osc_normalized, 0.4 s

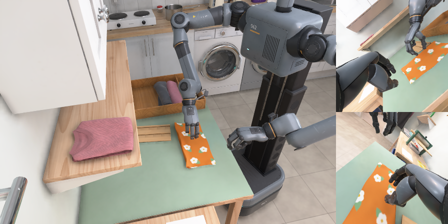R 498 20 892, 2 4 -100, 44 90 4, 37, tips 16 20 123, 26 74 125, 6 74 125, -13 40 66. L 430 225 953, 37 -20 -91, -80 42 -43, 18, tips 17 -29 123, 25 -64 125, 6 -64 124, -13 -40 66. Base. Camera 956 689 1699, -34 -69 -64, -88 47 -5

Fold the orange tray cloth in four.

[0.039, 0.025, -0.171, -0.046, 0.023, 0.113, 0.21, 0.000, 0.000, 0.000, 0.000, 0.000, 0.000, 0.000, 0.000, 0.000, 0.000, 0.000, 0.000, 0.000, 0.000, 0.000, 0.000, 0.000, 0.000, 0.61, 0.000, 0.000, 0.000, 0.000, 0.000, 0.000, 0.000, 0.000, 0.000, 0.000, 0.000, 0.000, 0.000, 0.000, 0.000]
